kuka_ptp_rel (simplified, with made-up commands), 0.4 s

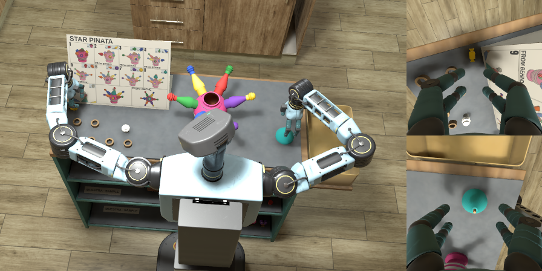R joints 127 69 -124 115 -79 86 36, 425 -305 985, 0 0 -100, -100 -8 0, 84, tips 19 -50 131, 19 50 131, -19 49 131, -19 -50 131. L joints 113 77 -115 68 -80 82 -26, 483 566 967, 14 -6 -99, 95 -26 15, 30, tips 19 23 131, 19 -23 131, -19 -23 131, -19 23 131. Torso joints 675. Base. Camera -635 45 2566, 53 -1 -85, 5 -100 4

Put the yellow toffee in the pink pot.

R: PTP_REL {A1 0.02, A2 0.06, A3 -0.01, A4 0.11, A5 -0.04, A6 -0.01, A7 0.06}
L: PTP_REL {A1 -1.19, A2 -1.23, A3 -2.99, A4 -2.19, A5 2.43, A6 -3.36, A7 -1.74}
